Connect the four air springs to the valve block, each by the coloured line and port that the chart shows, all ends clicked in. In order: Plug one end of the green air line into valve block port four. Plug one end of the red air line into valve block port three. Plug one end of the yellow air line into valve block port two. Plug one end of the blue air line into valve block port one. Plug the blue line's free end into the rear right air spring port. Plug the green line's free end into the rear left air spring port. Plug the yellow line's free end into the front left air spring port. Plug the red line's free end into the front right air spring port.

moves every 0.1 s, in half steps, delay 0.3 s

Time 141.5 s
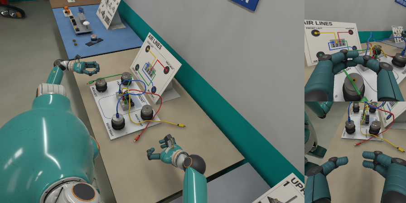C544 R516681365452557566581500559030t500476630i512523630m488523630e530654254 L434684494600500493493501400000t500503627i512499629m488498630e365716430

L500502500
Lt500495497i500504498m500505497
Lt500494496
hold
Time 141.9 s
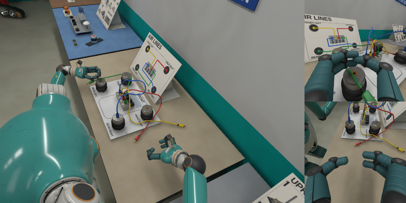C544 R516681365452557566581500559030t500476630i512523630m488523630e530654254 L434689494600500493493501400000t500503627i512499629m488498630e366716429

Lt500495497
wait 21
L500496500500500509500t500497498i500502499m500503498
L500494500497498519500t500505500i500494500m500495499
L500494500494496527500t500516502i500488501m500488500
L499496498490496533500t500519504i500483502m500484501
L497494497488496538500t500517503i500482502m500483502
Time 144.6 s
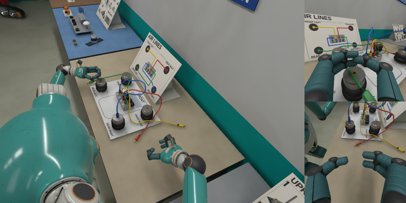C544 R516681365452557566581500559030t500476630i512523630m488523630e530654254 L434688494600505493493500400000t500503627i512499629m488498630e363714430

L495494498485494541500i500488501
L492494497484490544500
L492494497483490545500
L489494496484490544500t500500499
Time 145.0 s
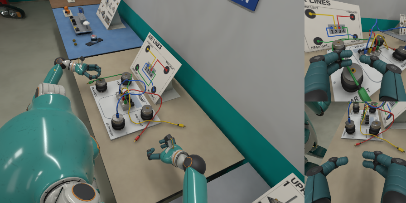C544 R516681365452557566581500559030t500476630i512523630m488523630e530654254 L433688493595529495497491400024t500522630i512481630m488481631e353704435

L489494496484488544500
L489494494486486543500
L486496493487486545500
L486496493489484544500
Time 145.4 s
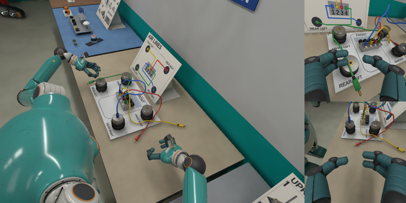C544 R516681365452557566581500559030t500476630i512523630m488523630e530654254 L431688493581559496510480403030t500524630i512477631m488477631e345687443

L486498493489484544500
L484498494491482543500
L483498492493482544500
L483500490497482543500
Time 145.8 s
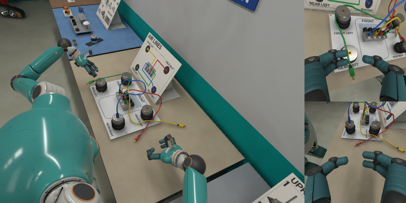C544 R516681365452557566581500559030t500476630i512523630m488523630e530654254 L428687491558582497528477407030t500524629i512477631m488477631e343670451

L481502491499482542500
L481504491501486537500
L483504492503490531500
L486506493504494524500
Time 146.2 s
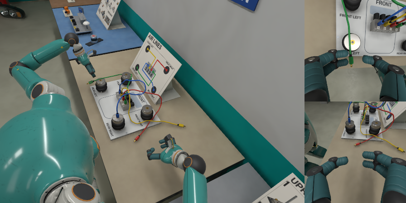C544 R516681365452557566581500559030t500476630i512523630m488523630e530654254 L423687490529596499547485413030t500524629i512477631m488477631e345655457

L489506494504498518500e510470509
L492504497500500511500e503476503
L497502499500500504500
hold
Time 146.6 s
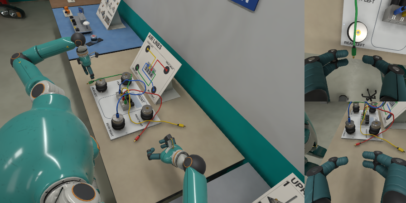C544 R516681365452557566581500559030t500476630i512523630m488523630e530654254 L419689488507600502555498416030t500524629i512477631m488477631e348648460

hold
L503514503501500497500
L508530508502502495500
L508538508504502494500
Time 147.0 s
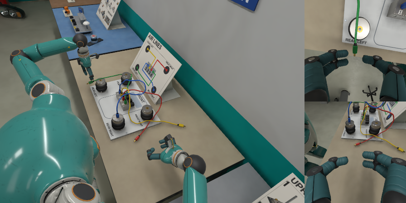C544 R516681365452557566581500559030t500476630i512523630m488523630e530654254 L418689488504600503555500416030t500524629i512477631m488477631e348647460

L507540506504502494500
L503538501
L500532500
L500522500
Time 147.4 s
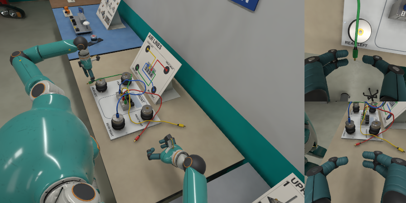C544 R516681365452557566581500559030t500476630i512523630m488523630e530654254 L420695489507600505554500416030t500524629i512477631m488477631e347649459

L500514500
hold
hold
hold
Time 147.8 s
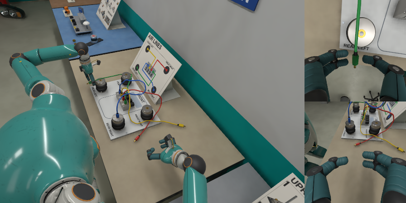C544 R516681365452557566581500559030t500476630i512523630m488523630e530654254 L420702489508600505554500416030t500524629i512477631m488477631e346651458

L500502500501500497500
L500504500503500497500
L500504500
hold
hold
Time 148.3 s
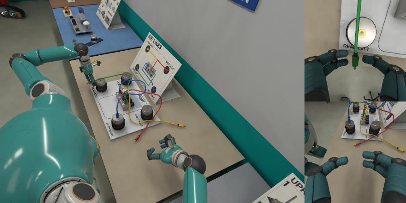C544 R516681365452557566581500559030t500476630i512523630m488523630e530654254 L420702489509599506554500416030t500524629i512477631m488477631e346651458

hold
Lt500495500i500505500m500505500
hold
Lt500495500i500505500m500505500
Lt500497500i500505500m500506500
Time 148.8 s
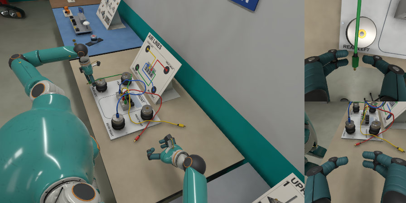C544 R516681365452557566581500559030t500476630i512523630m488523630e530654254 L420703489510599506554500416028t500523629i512478631m488478631e346652458

Lt500498500i500505500m500505500
Lt500498500i500505500m500505500
Lt500497500i500505500m500506500
Lt500496500i500505500m500506500
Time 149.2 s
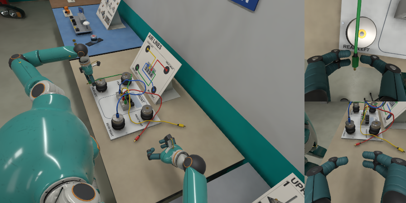C544 R516681365452557566581500559030t500476630i512523630m488523630e530654254 L420703489510599506554500416017t500518629i512484631m488485631e346652458

Lt500496500i500505500m500503499
Lt500501500i500505500m500500499
Lt500497498i500502499m500504498
Lt500490494i500507496m500510495
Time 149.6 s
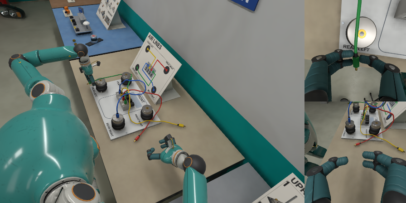C544 R516681365452557566581500559030t500476630i512523630m488523630e530654254 L420703489510599506554500416010t500516630i512489631m488489632e346652458

Lt500484490i500512492m500515492
Lt500483489i500513491m500515491
L500496500i500513492
L500492500
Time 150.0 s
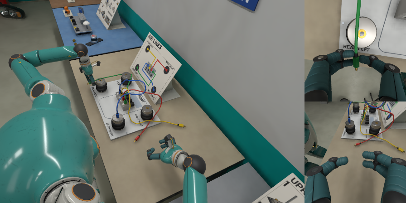C544 R516681365452557566581500559030t500476630i512523630m488523630e530654254 L420703489510599506554500416007t500515629i512491630m488490631e346652458

L503486501
L506478504
L510470507
L516468511
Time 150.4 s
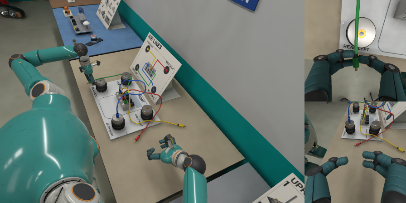C544 R516681365452557566581500559030t500476630i512523630m488523630e530654254 L420701489510599506554500416006t500514628i512491630m488490630e346651458

L515474509
L509488505
hold
hold
